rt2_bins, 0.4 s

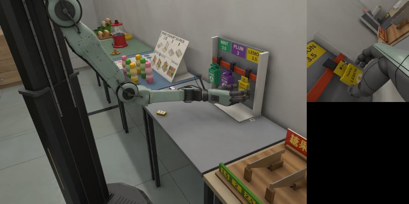R 628 488 141, 63 78 -2, 78 -63 0, 69, tips 19 12 149, 31 100 150, 8 100 150, -13 49 77. Base. Camera 808 -652 715, -45 75 -48, 88 47 -10

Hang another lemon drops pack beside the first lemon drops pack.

0 88 114 122 164 155 100 89 128 128 128 128 128 128 128 128 128 128 128 128 128 128 128
